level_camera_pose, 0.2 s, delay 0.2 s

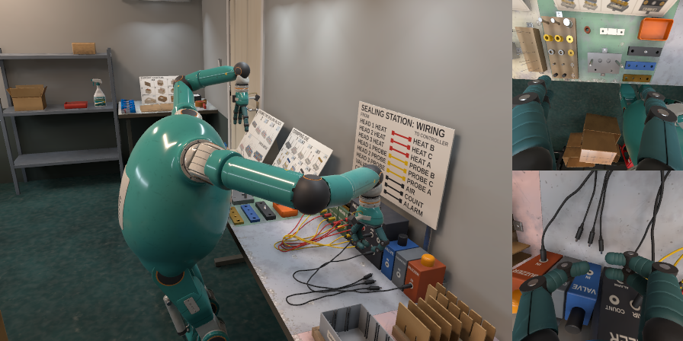R 354 631 1034, 7 99 -10, -56 12 82, 20, tips 0 -19 130, 12 18 131, -12 17 131. L -59 397 1692, 0 100 0, 31 0 -95, 126, tips 0 75 145, 12 -74 147, -12 -74 147. Base. Camera 733, 0 34 94, 100 -1 0
R588658508507599490444512582020t500500500i500500500m500500500 L485599673500600500531500405126t500500500i500500500m500500500 B500500500

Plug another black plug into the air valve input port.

R589670508509599486445517582020i500501500
